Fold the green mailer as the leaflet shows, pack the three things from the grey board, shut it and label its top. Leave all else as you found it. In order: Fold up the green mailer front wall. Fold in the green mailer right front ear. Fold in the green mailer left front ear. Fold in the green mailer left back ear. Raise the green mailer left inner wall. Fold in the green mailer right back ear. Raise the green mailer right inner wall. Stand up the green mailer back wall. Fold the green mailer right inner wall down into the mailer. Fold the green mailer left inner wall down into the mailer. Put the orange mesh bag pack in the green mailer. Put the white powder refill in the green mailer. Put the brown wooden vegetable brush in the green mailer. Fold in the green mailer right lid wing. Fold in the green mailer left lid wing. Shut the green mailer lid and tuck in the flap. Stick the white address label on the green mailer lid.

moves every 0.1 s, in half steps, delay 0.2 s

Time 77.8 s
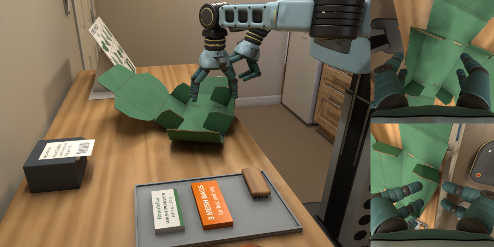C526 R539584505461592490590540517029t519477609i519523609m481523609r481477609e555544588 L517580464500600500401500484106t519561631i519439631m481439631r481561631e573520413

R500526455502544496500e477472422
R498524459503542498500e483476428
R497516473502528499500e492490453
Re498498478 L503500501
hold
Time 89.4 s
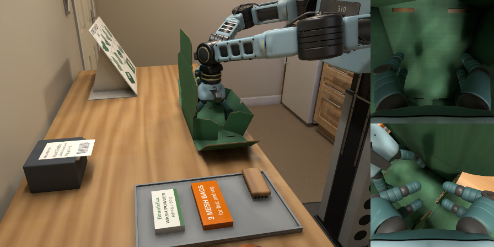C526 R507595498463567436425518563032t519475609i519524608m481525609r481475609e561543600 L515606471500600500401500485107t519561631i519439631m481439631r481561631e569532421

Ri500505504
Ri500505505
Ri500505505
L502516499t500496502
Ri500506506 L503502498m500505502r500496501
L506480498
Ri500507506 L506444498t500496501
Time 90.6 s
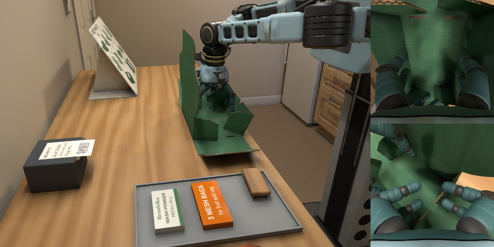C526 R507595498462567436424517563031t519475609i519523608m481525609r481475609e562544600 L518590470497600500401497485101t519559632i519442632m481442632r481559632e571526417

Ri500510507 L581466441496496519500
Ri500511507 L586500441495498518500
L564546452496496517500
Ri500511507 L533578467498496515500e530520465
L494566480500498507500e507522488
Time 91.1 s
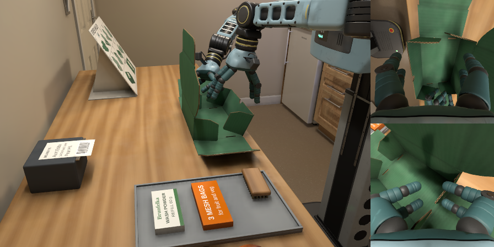C526 R507595498462567436424517563033t519475609i519524609m481525609r481475609e562543600 L533580459481598496404480482112t519566631i519434631m481434631r481566631e583517399

L468532487501500497500e489512509
L457506492500500493500
L461500494500500493500
Ri500512506 L469502496501500494500
L476504496
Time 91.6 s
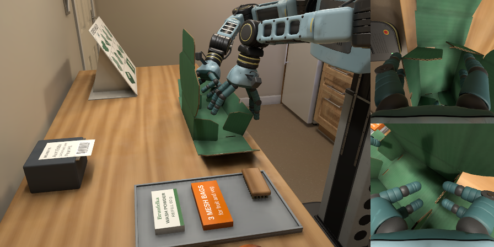C526 R507595498462567436424517563033t519475609i519524609m481525609r481475609e562544600 L530590455479598496404478481112t519566631i519434631m481433631r481566631e585521396

L485504498501500497500m500501501
hold
Lm500502501
Ri500511507 L500500500
Lm500503501
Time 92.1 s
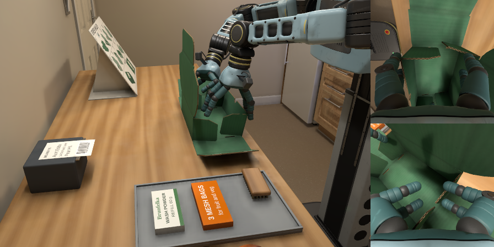C526 R507595498462567436424517563034t519475609i519525609m481525609r481475609e561544600 L526590454482598496404481481112t519566631i519434631m481432631r481566631e583522398

hold
L494502499
L492502498500498500500
L492502498m500502501
L493502500501498497500
L496506500501500494500
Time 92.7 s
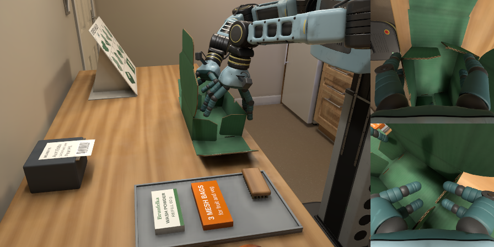C526 R507595498462567436424516563034t519475609i519525610m481525609r481475609e561544600 L525590454482598496404481481112t519566631i519434631m481434631r481566631e583522398

L496508500502500492500m500503501
L496510500502500489500
L497510499501500490500
Ri500512506 L497508499502500492500
L497508499501500494500
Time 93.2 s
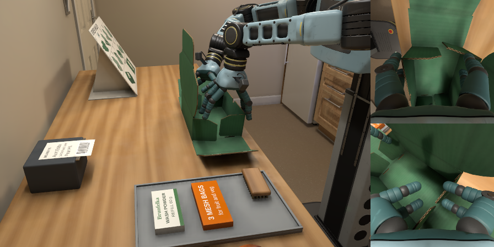C526 R507595498462567436424516563034t519475609i519525610m481525609r481475609e561544600 L525591454487599498403487480112t519567631i519434631m481434631r481566631e582523399

Ri500512506 Lt500498501
hold
hold
R498512501 Lt500497501
R501504502i500511506 Lt500496501
R503494501 Lt500496502m500501501
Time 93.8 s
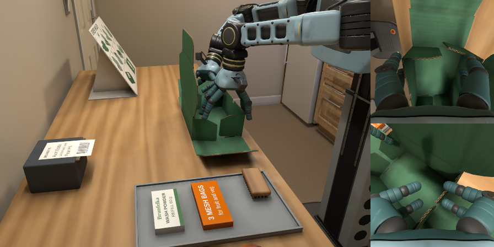C526 R507595498462567436424516563034t519475609i519526610m481525609r481475609e561544600 L525591454489599498403489480112t519568630i519434631m481435631r481566631e581523400

R504486502
R501488502i500508503
R500492500i500504501 Lt500496502
Ri500497496 Lt500495502
Ri500494494
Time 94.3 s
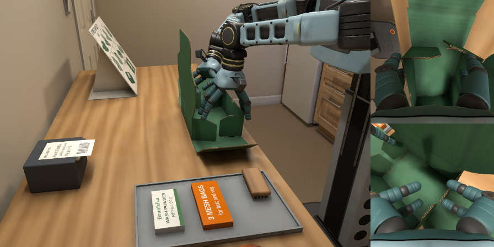C526 R508593498463568436425518563041t519475609i519532615m481525609r481475609e562543601 L524591454489599497403489480112t519568630i519434631m481433631r481566631e581523400

Ri500494495 Lt500494502
R501502497 Lt499493502m500502500
R498508497 Lt499493503
R497516495 Lt499493503m500503500
R495522496 Lt500492503
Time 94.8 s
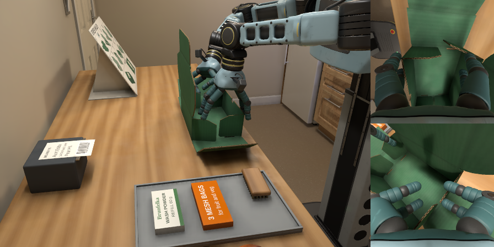C526 R508593498463568436425519563034t519475609i519526610m481525609r481475609e562542601 L524591454489599497403489480112t519568630i519434631m481434631r481566631e581523400

R496524498
L504500500500500504500
R500514500 L505494497499500513500m500501501
Ri500505503 L512492490497496514500m500500501
Ri500506504 L519492485498492508500t500502499
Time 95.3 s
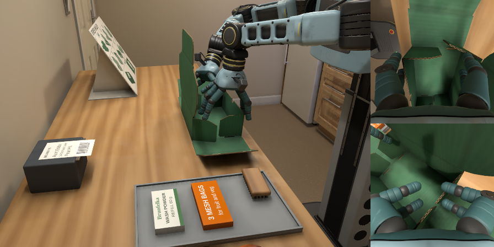C526 R507596498463567436424518563030t519475609i519521607m481525609r481475609e561544600 L524591454486599497403486480112t519563632i519434631m481435631r481566631e582523400

Ri500507505 L519498481500488500500t500505498
Ri500508506 L512504478501486494500t500505498
L506514484503490486500
Ri500509506 L505522492505496482500m500499500
R501512502i500509507 L501524502505500482500t500501500m500500499
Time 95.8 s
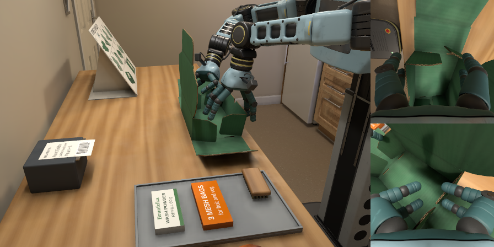C526 R507596498462567436424517563031t519475609i519522607m481525609r481475609e561544600 L528591450484599495405483473112t519565631i519434631m481435632r481566631e585522396

Ri500510507 L500520507505504485500m500500499
Ri500510507 L501512513502510492500m500501500
L502506518501514497500
Ri500511507 L502502518500516500500
Ri500511507 L501500516500514500500
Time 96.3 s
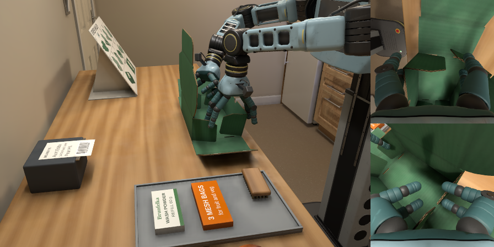C526 R507596498462567436424517563032t519475609i519523608m481525609r481475609e561544600 L528595451495600499403494475112t519566631i519434631m481434631r481566631e583525398

Ri500512507 L499492510499506506500
L498484504497498514500
L496476500495496522500
L494474502494500525500t500495500i500505500m500505500r500495500e512478490
Ri500513506 L489482505497506518500t500490503i500516504m500516504r500484504
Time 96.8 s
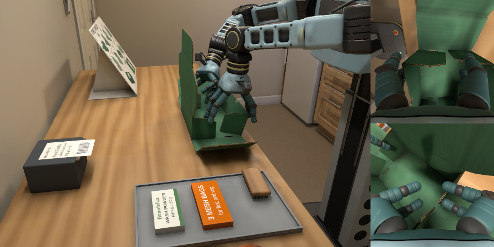C526 R507595498462567436424517563032t519475609i519523609m481525609r481475609e561544600 L528593453489599498402489481112t519566631i519434631m481434631r481566631e583524398

L484492508499510510500t500481505i500531506m500530506r500469506
L483500506499510503500t500484504i500527505m500527505r500473505
L486502504499506498500t500485501i500524501m500525501r500476501
L491502501t500490500i500516499m500518499r500484499
Lt500515496i500475494m500477494r500524495
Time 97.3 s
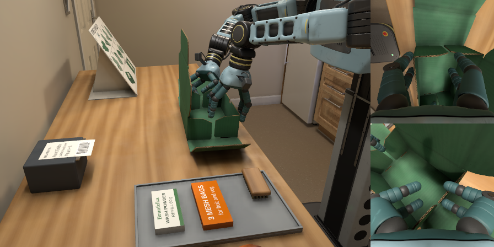C526 R507595497462567437424517563035t519475609i519526610m481525609r481475609e561544600 L525590454479598497403479486073t519548636i519459636m481458636r481540636e584521398

Ri500510505 Li500466493m500469493
Lt500517496i500468493m500465491
Li500488497m500486496
Li500499500m500499500
Ri500509504 Li500503501m500505502
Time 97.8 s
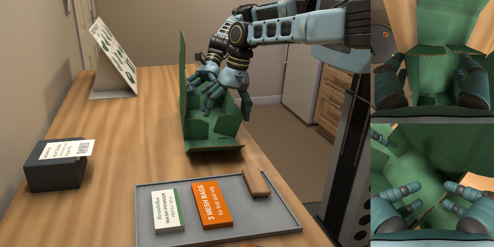C526 R507595497462567437424517563035t519475609i519526610m481525609r481475609e561544600 L524590454480598497403479487107t519560632i519437630m481435630r481558632e583522398

L499500503
L498500504m500503501
Lm500503501
Ri500508504 Lm500503501
Lm500503501
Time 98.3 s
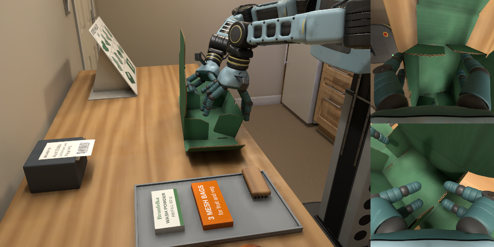C526 R507595497462567437424517563035t519475609i519526610m481525609r481475609e561544600 L524590454480598497403479487106t519561631i519439631m481437631r481561631e583522398

hold
hold
R502518503 L499500498502506499500m500502501
R502520503i500507503 L497500495501510497500t500505500i500495500m500497501r500505500
R502522503 L490500492501510497500m500496501
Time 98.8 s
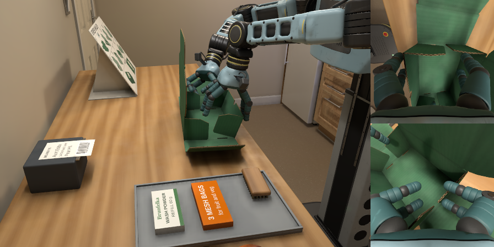C526 R507595497462567436424517563035t519475609i519526610m481525609r481475609e561544600 L524590455480598497403479487106t519561631i519439631m481439631r481561631e583522399

L486500492501508497500m500495500
R504520502 L483500496500506500500
L485500498500504500500m500499500
L486500500
L486500500
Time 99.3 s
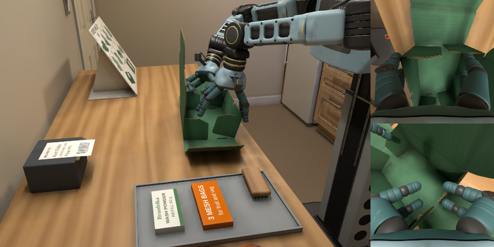C526 R507596497462567437424516563033t519475609i519525609m481525609r481475609e561544600 L522590453481598499402481494112t519566631i519434631m481433631r481566631e583522398

hold
Ri500509505 Lm500502501
Lm500503501
Li500501501
Lm500503500
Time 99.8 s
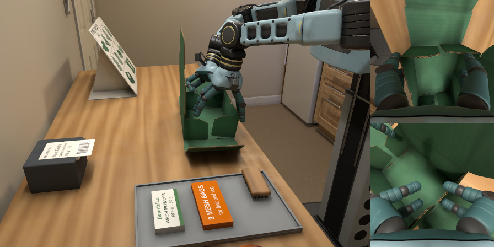C526 R507596497462567437424516563033t519475609i519525609m481525609r481475609e561544599 L520590453481598499402481494112t519566631i519433631m481432631r481566631e582522399

Lm500503500
Ri500509506 L497502499499502498500m500503500
L494504499501504497500i500502500
L493506500500502493500
Ri500509506 L494508502501502490500
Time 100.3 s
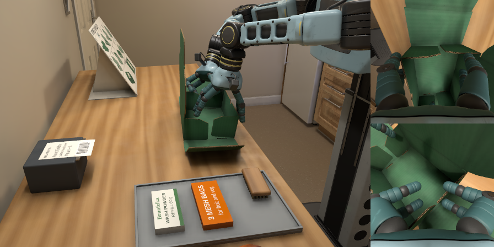C526 R507596497462567437424516563033t519475609i519525609m481525609r481475609e561544599 L520590453482598499402482495112t519566631i519433631m481435631r481566631e582522399

L497512502500500488500
L498512501500500488500m500500501
L500514500501500490500
L500516500501500490500t500498501
L499516498501500490500i500499500m500499500
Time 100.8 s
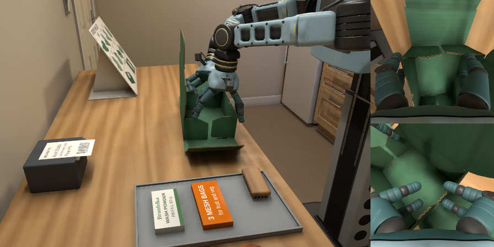C526 R507595497462567437424516563034t519475609i519526610m481525609r481475609e561544599 L519592453489599499401489495112t519568630i519435631m481435631r481566631e580523402

Lt500495502
Ri500507504 Lt500494502
Lt500493503
Lt500493503
L498514497503500493500t500492503m500501500
Ri500506503 L498508497503500501500t500491503
L497502495502500506500
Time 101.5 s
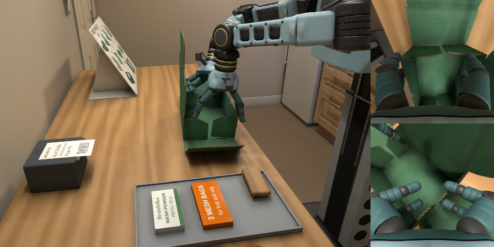C526 R507595497462567436424516563035t519475609i519526611m481525609r481475609e561544599 L519592453490599499401490496112t519569630i519433631m481433631r481566631e579524403

L497504495500500500500t500492503
L499508498502498492500t500494503
L502514499501498487500i500501501
Ri500507505 L502518499501500487500
Ri500507505 Li500501500
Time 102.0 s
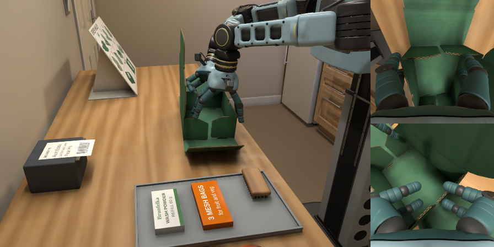C526 R507596498462567437424516563033t519475609i519525609m481525609r481475609e561544599 L519591453488599499401488495112t518565631i519433631m481434631r481566631e580524402

L501518497501500490500
hold
hold
R504512502 Lt500492503
R506502501i500506504
R506494501
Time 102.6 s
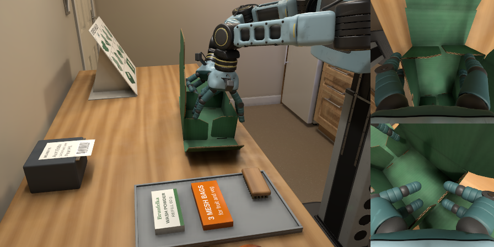C526 R507595498462567436424516563034t519475609i519526610m481525609r481475609e561544599 L519591453489599498401489496112t518567631i519434631m481434631r481566631e579524402

R506488501i500504502 Lt500491503
R504488502i500502500e500488504
Ri500500499
Ri500497497
Ri500497497 Lt500491503
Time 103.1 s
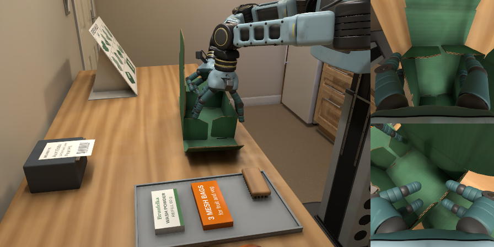C526 R508594498463568436425518563038t519475609i519529613m481525609r481475609e561543600 L519591453489599498401489495112t519567631i519434631m481434631r481566631e580524402

Ri500497497 Li500500501
L502518496
R502490499 Lt500490503
R511464498
R521442510500502496500t500493506i500507506m500507506r500493506 Li500502501
R527442542501510483500 Lt500490504
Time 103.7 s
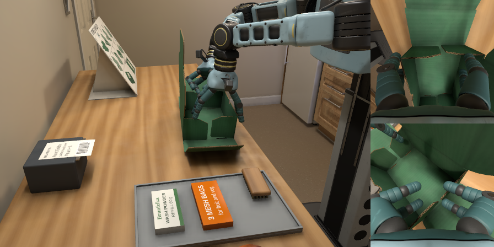C526 R508593498463568436425519563034t519475609i519525610m481525609r481475609e561542600 L519592453489599498401489496112t519567631i519433631m481434631r481566631e580524402

R527454573501516471500i500506505 Li500502500m500501501
R524468594502520463500 Lt500489504i500502500
R515478602501522461500 Li500502500
R504488604500522460500 Lt500488505
R496496605500520460500 Lt500487505m500500499
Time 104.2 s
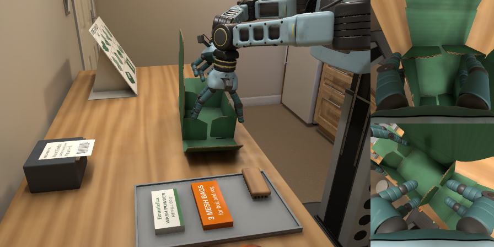C526 R514582509468573439434528569047t519469615i519532615m481531615r481469615e568536609 L519592453489599498401489496112t519568630i519434631m481434631r481566631e579524402

R492504607503520460500
R492510607503520460500
R493516604503522460500 Lt499486504
R493530597501522461500
R494552580501522461500 Lm500500501
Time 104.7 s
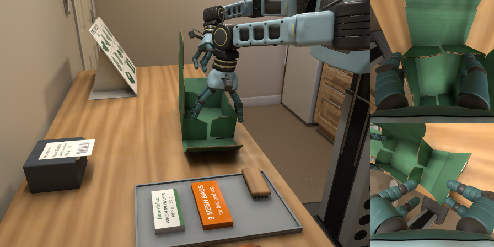C526 R514581534481581444457545579047t519468615i519532615m481532615r481469615e578534618 L519592453489599498401489496112t519568631i519435631m481434631r481566631e580524402

R496576557501522461500e492506495 Li500501500
R497594528503522460500 Li500501500
R497588507503518467500 Lt500486504i500501500
R500558496503512479500 Li500500501m500501500
hold
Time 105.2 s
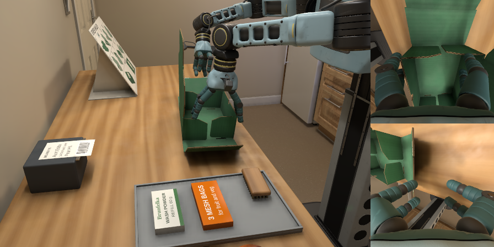C526 R513594550498584446487553583047t519468615i519532615m481532615r481469615e579535618 L518592453489599498401488495112t519567631i519434631m481433631r481566631e580524402

hold
Lt499486505i500501500m500501500
hold
R499500498
R500500496 Lt499485505
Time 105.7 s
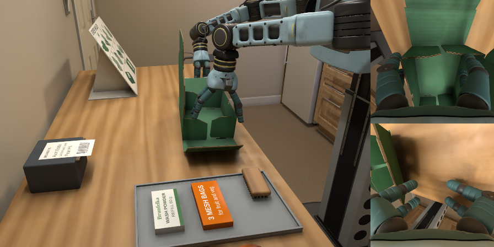C526 R513601550503585447496553585047t519468615i519532615m481532615r481469615e576537616 L518592453489599498401489496112t519567631i519434631m481434631r481566631e580524402

R501500471497500499500
R501498438493500500500
R500484426486500500500 Lt500485505
R502466432478500500500
R503462427471500499500r500499501 Lt500484505
R504468410466500498500
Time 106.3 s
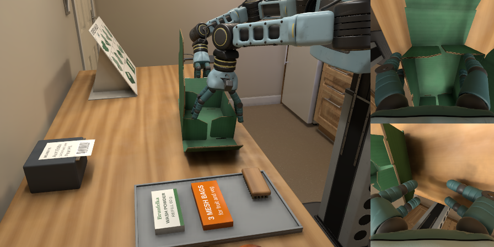C526 R513600542503582443496557582047t519468615i519532615m481532615r481469615e574538614 L518592453488599498401488495112t518567631i519434631m481434631r481566631e580524402

R504480395463500498500
R506484390466500498500
R506490394471500499500
R506496401478500500500 Lt499484504
R506502416493502500500e471510466
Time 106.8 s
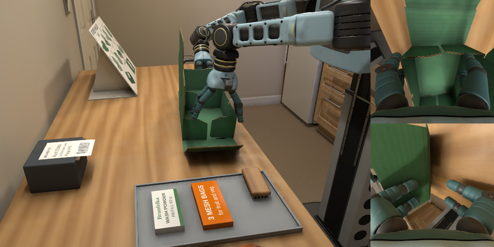C526 R514593522504566425497575566047t519468615i519532615m481532615r481468615e570542610 L518591453488599498401488496112t519566631i519434631m481434631r481566631e580524402

R505506433507502500500e465492463
R503508446524500501500r500499500
R504510450537500502500
R503512460544500503500
R501514471547500503500t500499501 Li500500501
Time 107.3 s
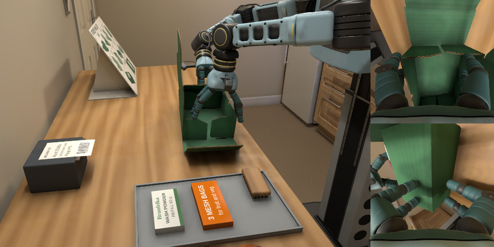C526 R515593504504563422497578563047t519469615i519532615m481532615r481468615e563543602 L518592453488599498401488495112t519566631i519434631m481434631r481566631e580524402

R499514484549500502500
R500516488550500504500t500498501 Lm500500501
R499522491550500504500
R499522491550500504500 Lt500483505
R498522494549500502500 Li500501500m500501500
